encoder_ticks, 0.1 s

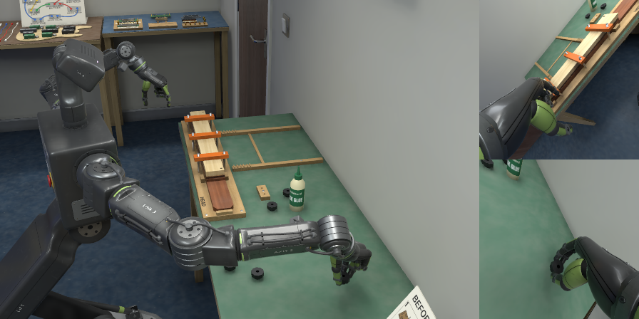R joints 82 71 -72 50 109 -72 -52, 512 -583 65, 0 -1 -100, 89 45 0, 23, tips 15 28 124, 23 66 125, 6 66 125, -10 43 56, -22 41 51. L joints 134 98 -109 107 105 -80 -21, 370 435 152, 1 1 -100, -84 55 0, 49, tips 15 -3 125, 15 -90 126, 6 -44 74, -10 -40 66, -21 -39 60. Torso joints 336. Base. Camera -115 -1345 916, 37 79 -48, 91 -42 0
2982,2853,1227,2612,3293,1230,1452,23,15,28,124,23,66,125,6,66,125,-10,43,56,-22,41,51,3570,3165,810,3269,3244,1136,1813,49,15,-3,125,15,-90,126,6,-44,74,-10,-40,66,-21,-39,60,336,0,0,2048

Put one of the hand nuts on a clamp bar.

2982,2853,1227,2612,3293,1230,1452,8,17,53,115,22,55,121,6,53,120,-11,42,56,-21,41,52,3570,3165,810,3270,3245,1136,1814,49,15,-3,125,15,-90,126,6,-43,73,-10,-40,66,-21,-39,60,336,2,57,2023
